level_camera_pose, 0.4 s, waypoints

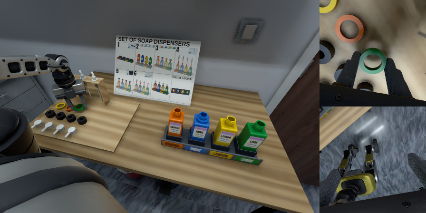R 331 25 5, 0 100 0, 80 0 -60, 110. L -375 430 479, 0 100 0, 90 0 44, 40. Base. Head 37 42. Camera 469, 0 67 74, 100 0 0
R583506251500600500580500440110 L406608370500600500590500544040 B500500500 E500500

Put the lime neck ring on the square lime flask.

L420595366500600499591500541029 E499499
